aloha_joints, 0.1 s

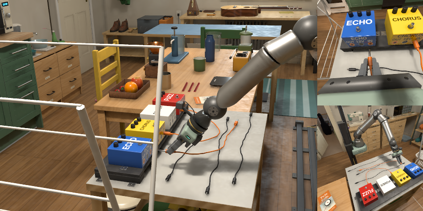R joints 35 46 -33 102 37 1 -2, 313 -603 74, 4 -67 -74, -100 -5 0, 13. Torso joints 487. Base. Camera 1487 -242 712, -88 -30 -36, -31 95 -4
[0.611, 0.795, -0.585, 1.781, 0.650, 0.018, -0.031, 0.11, 0.487, 0.000, 0.000, 0.000]

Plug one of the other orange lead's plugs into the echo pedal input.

[0.575, 0.850, -0.638, 1.754, 0.682, 0.038, 0.006, 0.00, 0.487, 0.000, 0.000, 0.000]
